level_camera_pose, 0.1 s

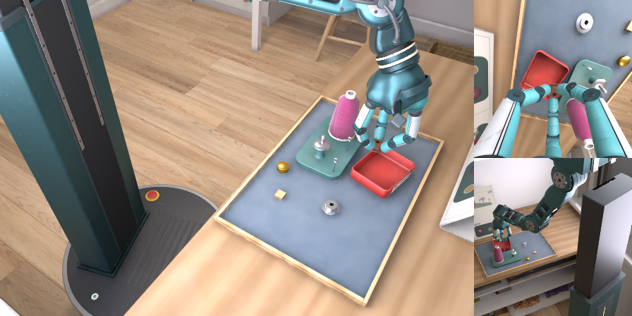R 254 511 539, 0 100 0, -69 -1 72, 15, tips 0 -14 153, 14 8 152, -15 8 152. Base. Camera 1368, 0 72 70, 100 1 0
R563628385500600500431499572015t500500500i500500500m500500500 B500500500

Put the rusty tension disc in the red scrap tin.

R566632384501600500432501573000t500506497i494497497m507495496
